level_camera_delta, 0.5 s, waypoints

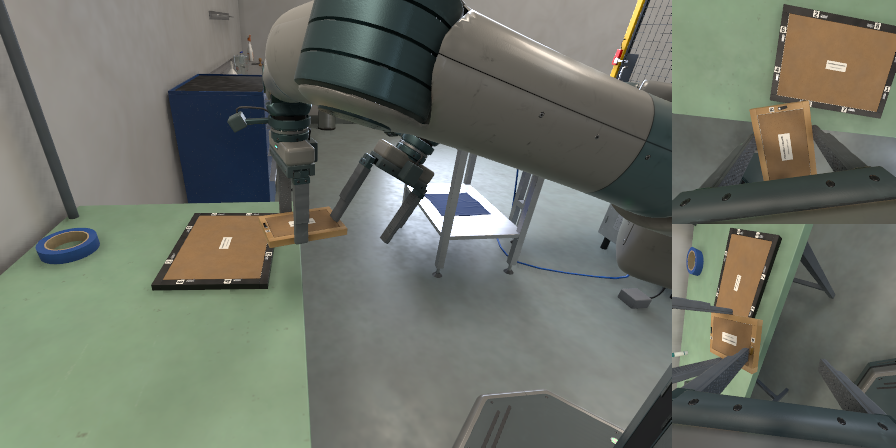R 67 360 647, -49 85 -19, 79 53 31, 128. L -72 336 609, 0 100 0, -37 0 93, 99. Camera 460, 2 48 88, 100 -3 0

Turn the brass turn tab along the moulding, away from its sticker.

R543462516 L500500500500500500486
